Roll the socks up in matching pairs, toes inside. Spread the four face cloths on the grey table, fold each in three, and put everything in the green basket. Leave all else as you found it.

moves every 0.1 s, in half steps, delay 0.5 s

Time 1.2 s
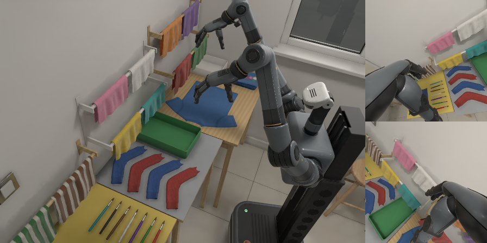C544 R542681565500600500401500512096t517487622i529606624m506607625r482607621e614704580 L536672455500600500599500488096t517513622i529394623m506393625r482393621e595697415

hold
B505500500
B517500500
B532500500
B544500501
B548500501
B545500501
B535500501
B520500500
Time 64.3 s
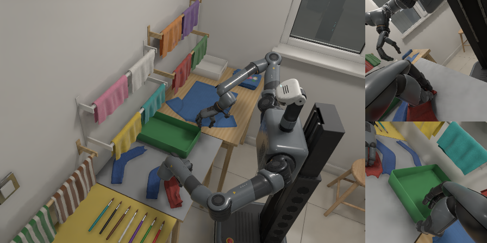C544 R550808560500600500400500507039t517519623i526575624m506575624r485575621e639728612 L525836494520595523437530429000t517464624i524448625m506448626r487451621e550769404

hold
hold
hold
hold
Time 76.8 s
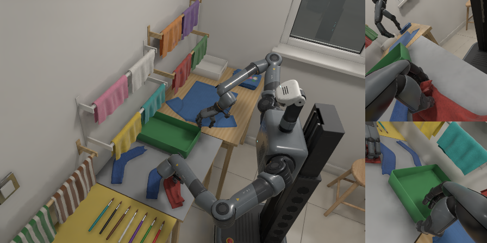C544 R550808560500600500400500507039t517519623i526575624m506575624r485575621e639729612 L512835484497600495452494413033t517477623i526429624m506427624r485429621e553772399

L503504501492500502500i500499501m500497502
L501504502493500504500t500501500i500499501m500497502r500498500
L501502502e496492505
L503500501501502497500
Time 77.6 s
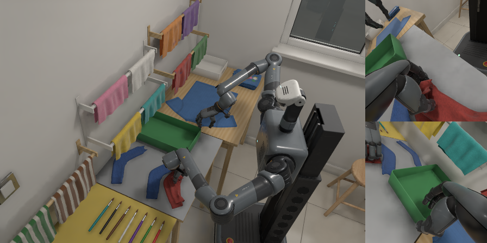C544 R550808560500600500400500507039t517519623i526575624m506575624r485575621e639729612 L512834484490598484453481414041t516481623i526424625m506424624r485424621e551768401

L502478503i500500499m500502499
L502480503503500498500
L501488502
Lm500501500
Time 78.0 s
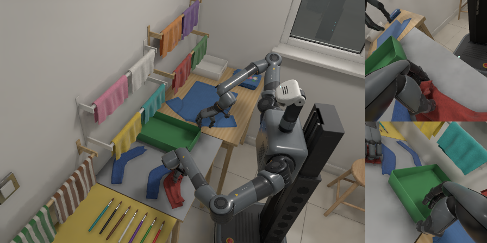C544 R550808560500600500400500507039t517519623i526575624m506575624r485575621e639729612 L512833485491599486452484414043t516482623i526423625m506421625r485424621e551767401

Lm500501500
hold
hold
L497504499507500496500
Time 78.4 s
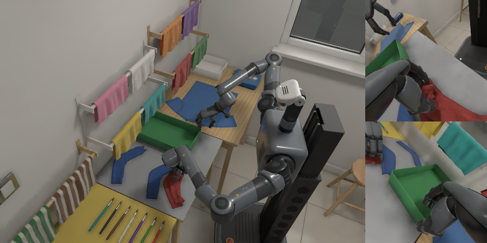C544 R550808560500600500400500507039t517519623i526575624m506575624r485575621e639729612 L513829486493599488451486414043t516482623i526423624m506423625r485424621e551766400

L494508497516500491500
L493508495519498489500i500501500
L494508494519498489500t500499500i500502500m500502500r500502500
L498508497512500493500t501497500i500501500m500501500r500505500
L499508498505500497500t501491499i500503500m500503499
L500506500503500498500t501500500i500499500m500501500r500502500
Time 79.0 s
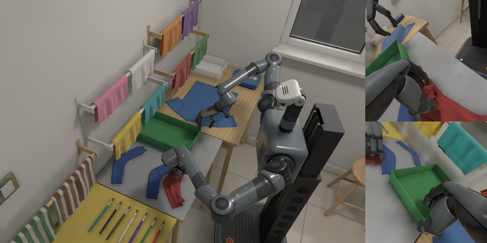C544 R550808560500600500400500507039t517519623i526575624m506575624r485575621e639729612 L512830485496600494451493413042t516482623i526423624m506423625r485424621e552768400

L499506498t500493499i500504500m500503500r500503500
L499504498502502499500t501483496i499511498m500506499r500503500
Lt503470490i499518496m500510497
Lt503472490i499517496m500511497r500504500
